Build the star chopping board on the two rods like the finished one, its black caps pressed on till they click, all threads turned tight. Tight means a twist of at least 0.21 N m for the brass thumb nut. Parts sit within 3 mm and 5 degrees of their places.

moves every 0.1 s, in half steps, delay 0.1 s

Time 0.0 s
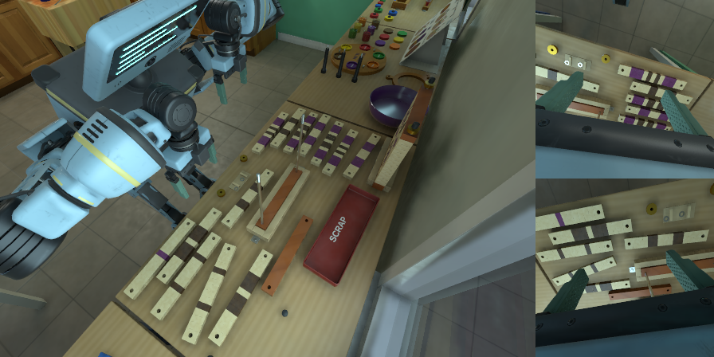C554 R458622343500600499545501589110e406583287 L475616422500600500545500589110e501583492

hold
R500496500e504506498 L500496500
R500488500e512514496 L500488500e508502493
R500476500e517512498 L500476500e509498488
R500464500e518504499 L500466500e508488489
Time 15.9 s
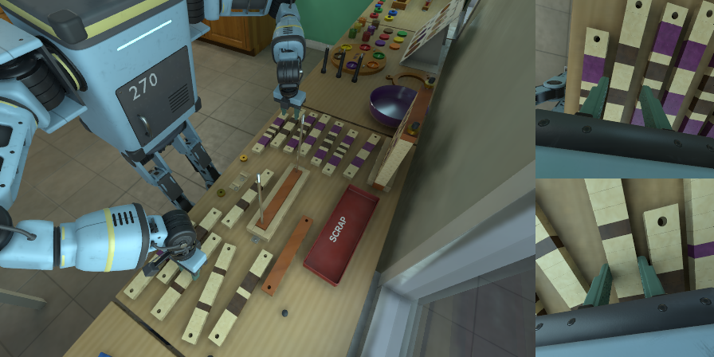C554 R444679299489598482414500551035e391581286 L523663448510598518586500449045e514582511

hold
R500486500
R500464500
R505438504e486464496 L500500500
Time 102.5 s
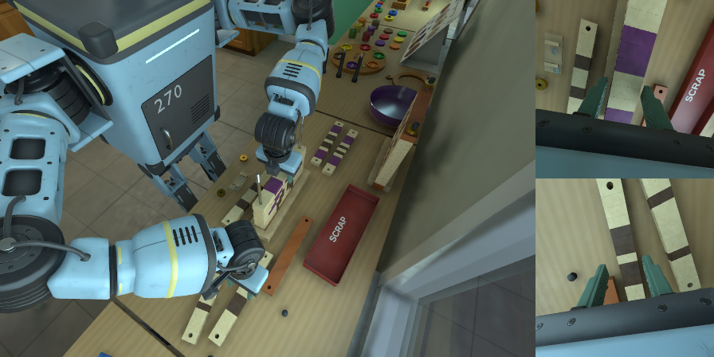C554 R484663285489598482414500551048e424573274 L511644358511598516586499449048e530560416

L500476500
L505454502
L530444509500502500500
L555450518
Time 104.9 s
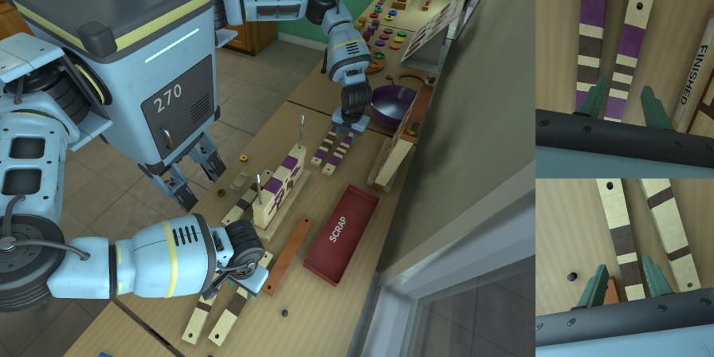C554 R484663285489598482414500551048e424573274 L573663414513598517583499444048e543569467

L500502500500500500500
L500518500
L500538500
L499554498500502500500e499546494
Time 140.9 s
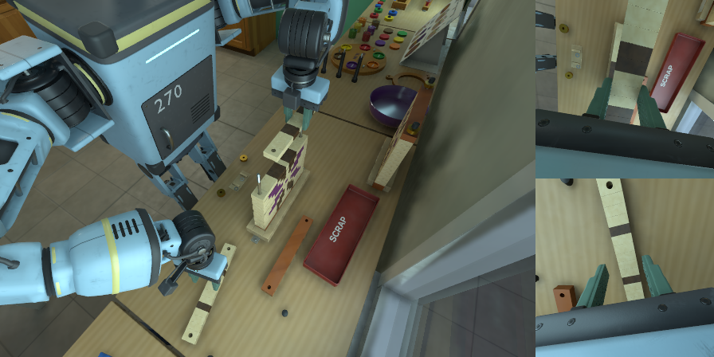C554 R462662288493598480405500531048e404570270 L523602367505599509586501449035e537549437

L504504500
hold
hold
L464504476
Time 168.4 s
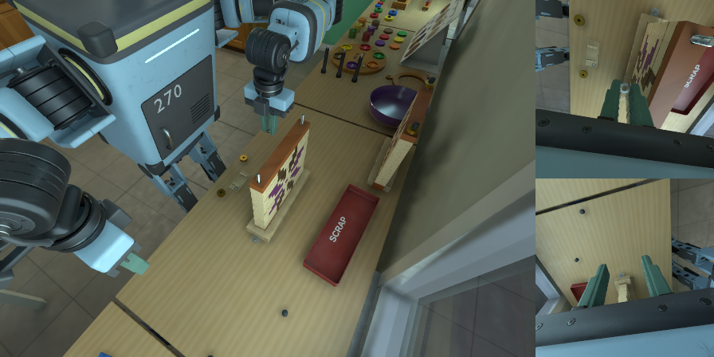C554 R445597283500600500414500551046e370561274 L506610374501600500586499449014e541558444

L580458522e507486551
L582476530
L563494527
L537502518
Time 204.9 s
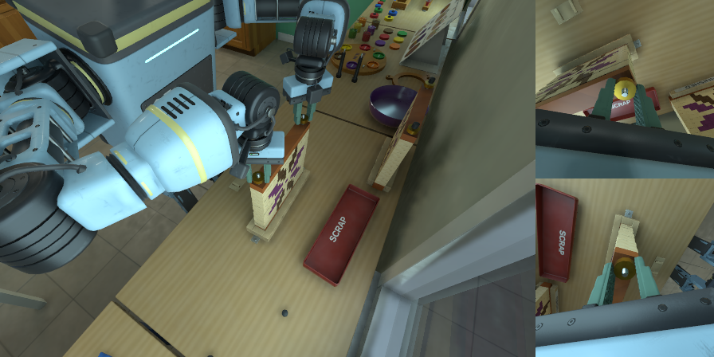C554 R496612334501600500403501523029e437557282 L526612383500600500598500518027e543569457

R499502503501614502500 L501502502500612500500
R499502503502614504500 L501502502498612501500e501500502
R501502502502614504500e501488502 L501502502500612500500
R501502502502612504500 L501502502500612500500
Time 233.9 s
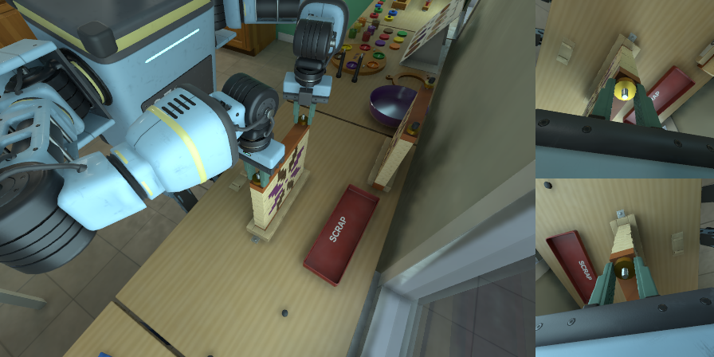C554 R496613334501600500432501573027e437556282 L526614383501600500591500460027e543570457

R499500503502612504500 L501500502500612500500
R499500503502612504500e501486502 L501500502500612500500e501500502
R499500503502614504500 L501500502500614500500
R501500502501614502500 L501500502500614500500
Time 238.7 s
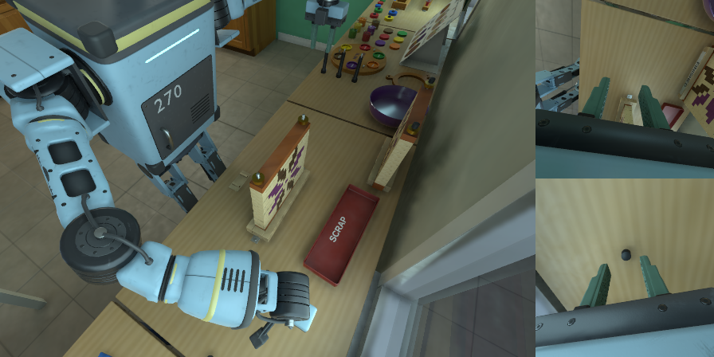C554 R512670274501600500414500551042e440587285 L544598451500600500586500449042e518565520

R497538504
R500534500
R500530500
R500520500
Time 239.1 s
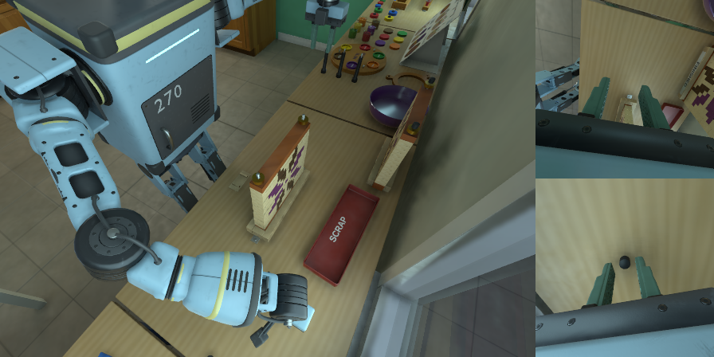C554 R512678274500600500414500551030e442592287 L544598451500600500586500449042e519565520

R500510500
hold
hold
R500500500500500500470
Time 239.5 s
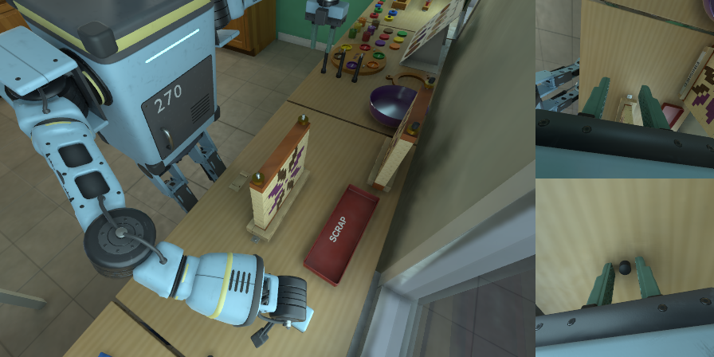C554 R512679274500600500414500551030e442593288 L544598451500600500586500449042e518565520

hold
hold
hold
R500496500
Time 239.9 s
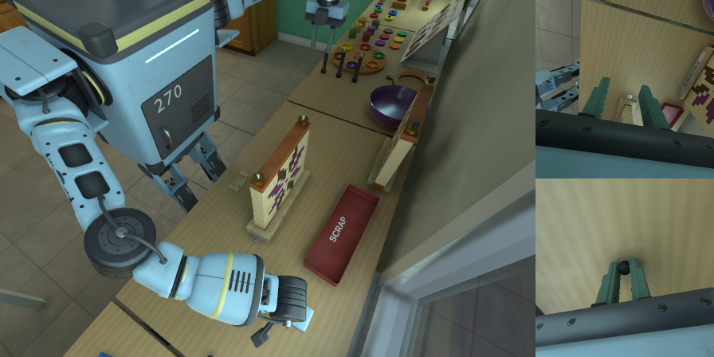C554 R512679274500600500414500551015e442593288 L544598451500600500586500449042e519565520

R500478500
R502454504
R503430521e489454479 L500500500
R505418543e489446479
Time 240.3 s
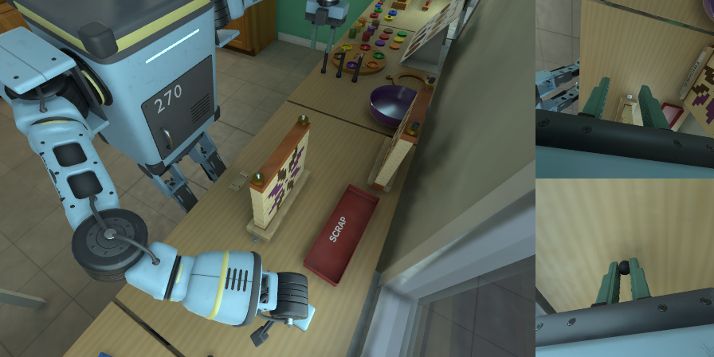C554 R512670276500600500414501551015e440587285 L544598451500600500586500449042e518565520

R508422561e495452487
R510432577503500501500e502462495
R512434580e506464499
R513432582e513464502
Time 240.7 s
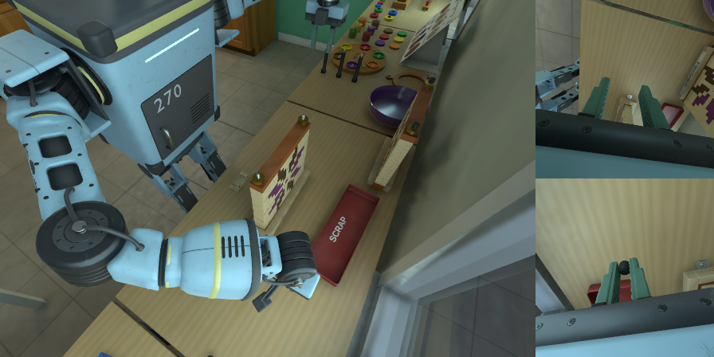C554 R514654291500600500414501551015e440577283 L544598451500600500586500449042e518565520

R511436583e517466507
R510434581
R512432580
R513434582501500502500
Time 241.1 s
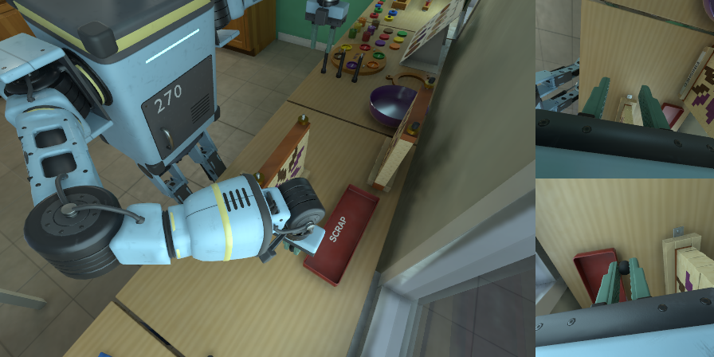C554 R516640309500600500414501551015e443570285 L544598451500600500586500449042e519565520

R513434582
R510436581e529462525
R509436579e530462529
R512432580e532464533
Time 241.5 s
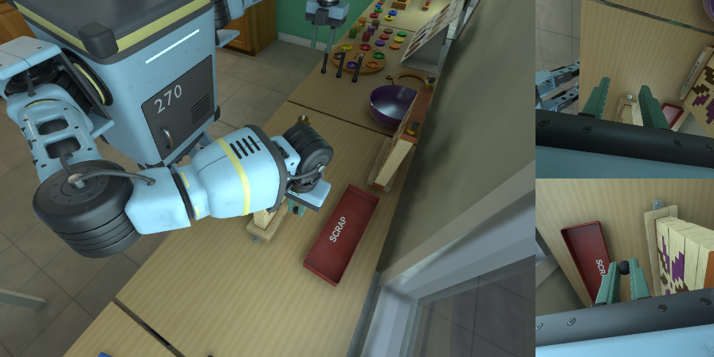C554 R518625327500600499414500551015e450562290 L544598451500600500586500449042e519565520

R513432582e532464537
R510438581e534468541
R513434582e531462545
R511438583
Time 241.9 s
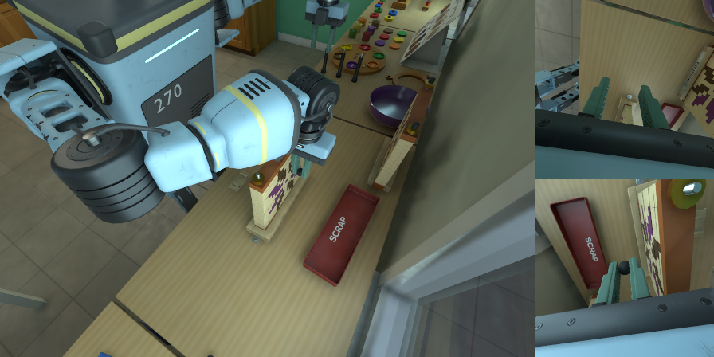C554 R521611344500600499414500551015e457554299 L544598451500600500586500449042e519565520

R511446587
R514456593
R514472597
R514486602e536488571
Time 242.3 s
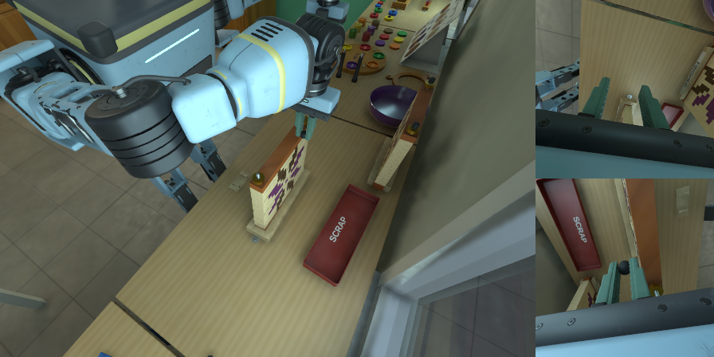C554 R524601365500600499414500551015e466549313 L544598451500600500586500449042e519565520

R512504598503500501500e533494573
R511514592
R509514568
R507516542
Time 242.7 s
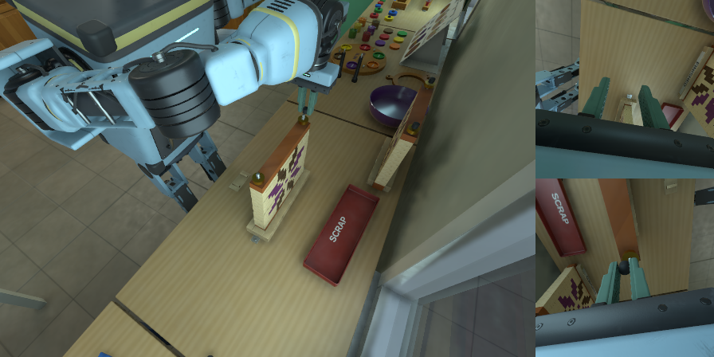C554 R526603384499600500414500551015e472550328 L544598451500600500586500449042e518564520

R503508519
hold
hold
hold
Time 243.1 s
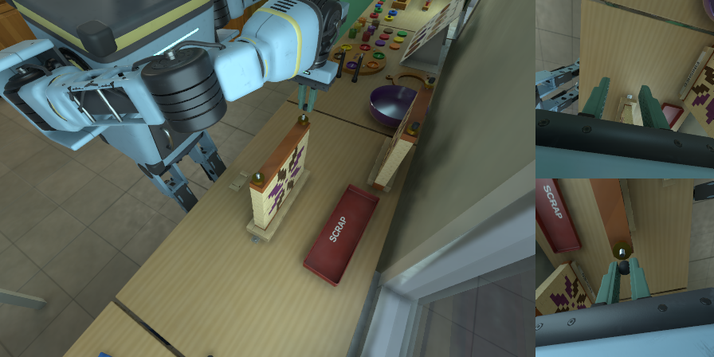C554 R526604387500600500414500551015e473550330 L544598451500600500586500449042e518564520

R491502484
R485504472
R490504481
R499506498
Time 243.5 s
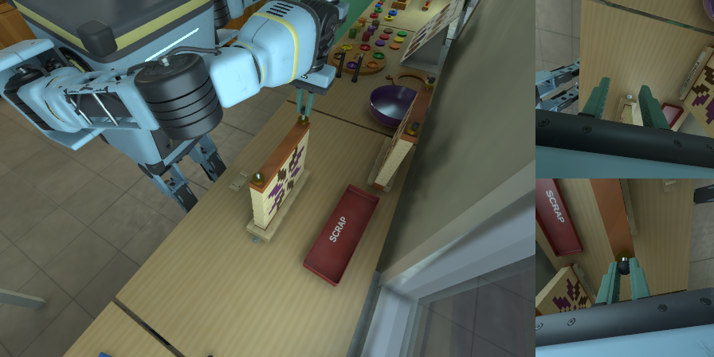C554 R524605383500600501414500551015e471551325 L544598451500600500586500449042e518564520

R504506507
R506506506
R504506503
R502506499
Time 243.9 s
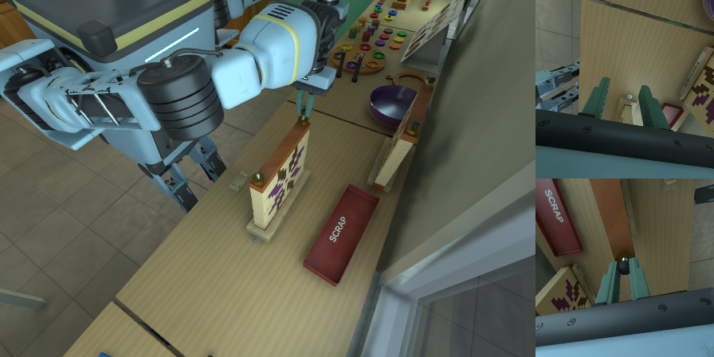C554 R525606384500600500414500551015e472551326 L544598451500600500586500449042e518564520

R500506500
R500508500
hold
hold
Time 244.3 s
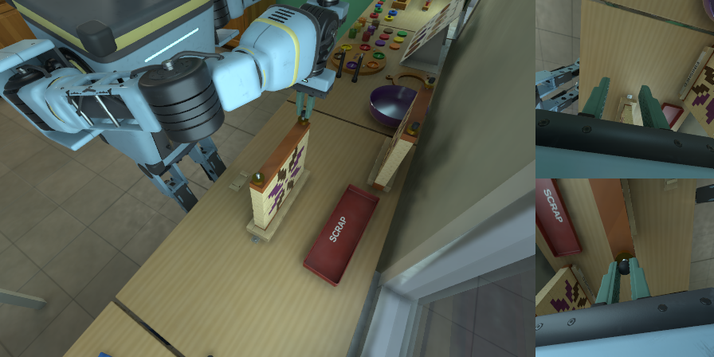C554 R525607384500600500414500551015e472552326 L544598451500600500586500449042e518564520

R500500500
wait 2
R500504500
R500510500
R500514500
R500514500
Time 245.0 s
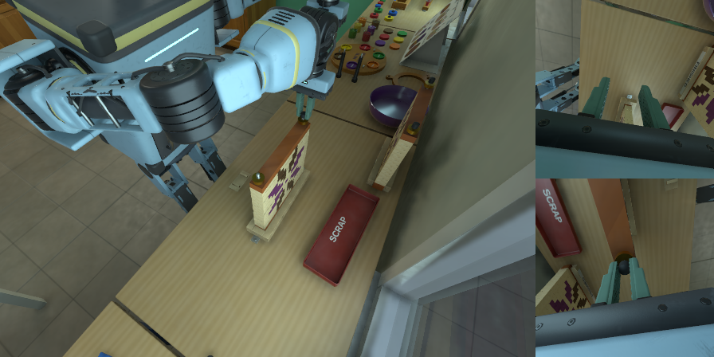C554 R525608384500600500414500551015e472553326 L544598451500600500586500449042e518564520

R500518500
R500522500
R499524498
hold
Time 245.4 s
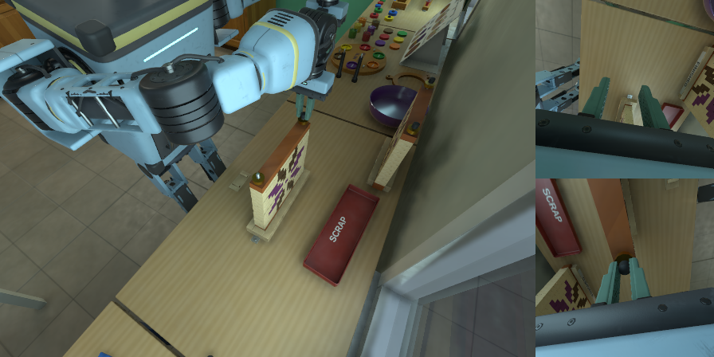C554 R525609384501600501414500551015e472553326 L544598451500600500586500449042e518564520

hold
hold
R499512498
R499506498
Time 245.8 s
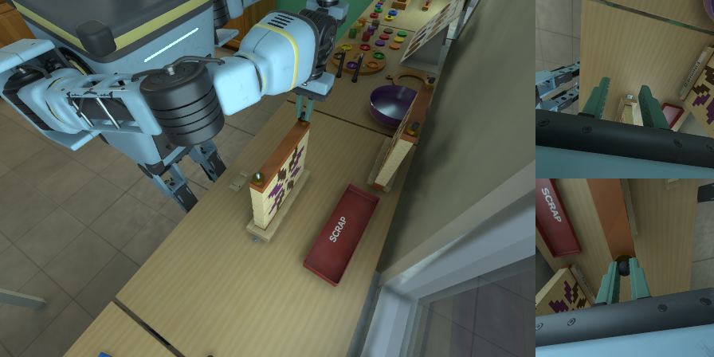C554 R525609384501600501414500551015e472554326 L544598451500600500586500449042e518565520

R500500500498500501500
R500496500e500488504
hold
R500496500
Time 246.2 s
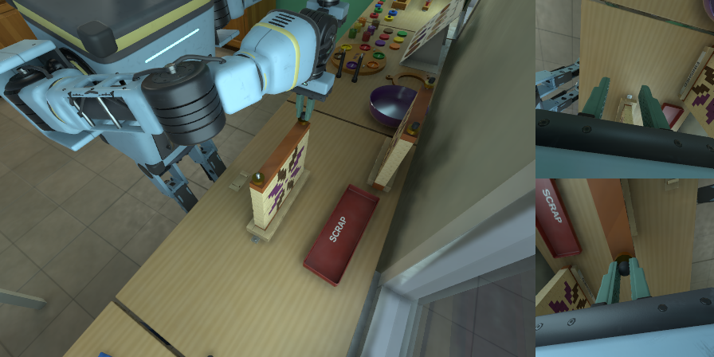C554 R525609384500600500414500551015e472552326 L544598451500600500586500449042e519565520

hold
hold
hold
R500502500500500500511
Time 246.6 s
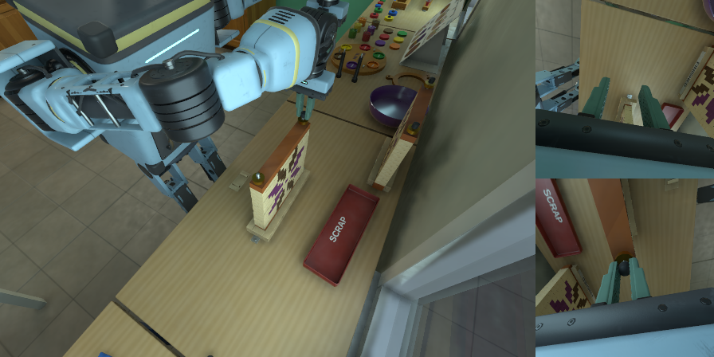C554 R525608384500600500414500551015e472552326 L544598451500600500586500449042e518565520

hold
hold
hold
R500498500
R500490500
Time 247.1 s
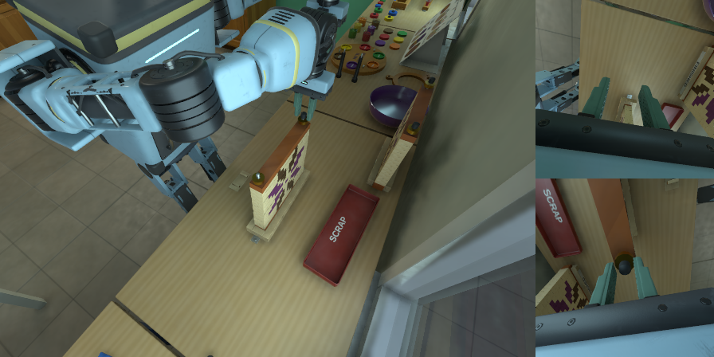C554 R525608384500600500414500551026e472552326 L544598451500600500586500449042e518565520

R500480500
R500480500
R500484500
R500492500
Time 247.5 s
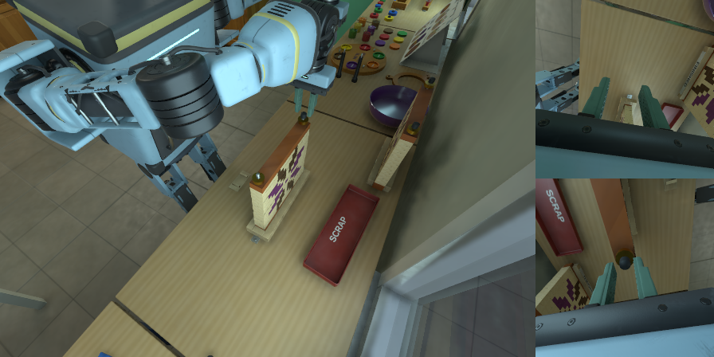C554 R525604384500600500414500551026e472550327 L544598451500600500586500449042e518565520

hold
R500500500
hold
R500500500500500500474
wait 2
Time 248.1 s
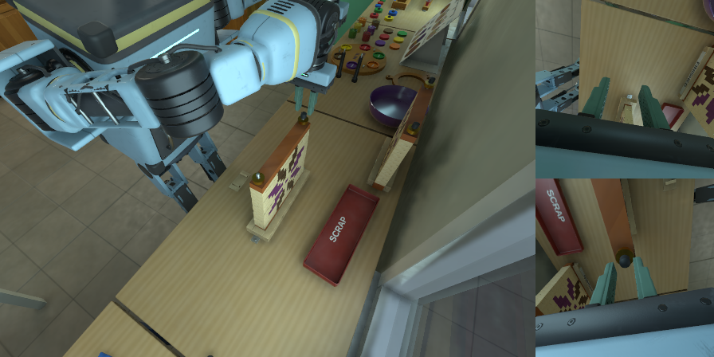C554 R525604384500600500414500551010e472550327 L544598451500600500586500449042e519565520

hold
hold
R500506500
R500512500
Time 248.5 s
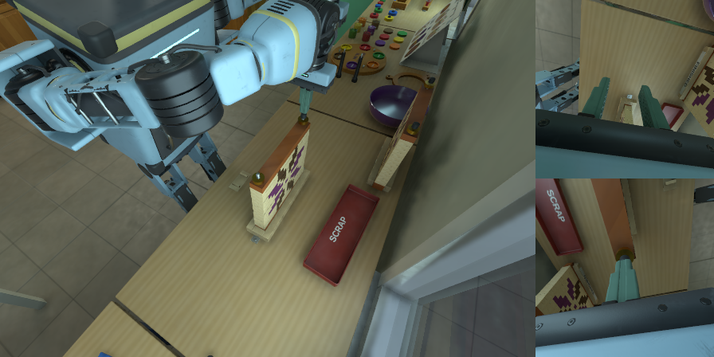C554 R525604384500600500414500551000e472550327 L544598451500600500586500449042e519565520

R500514500
R500514500
R500518500
R500524500
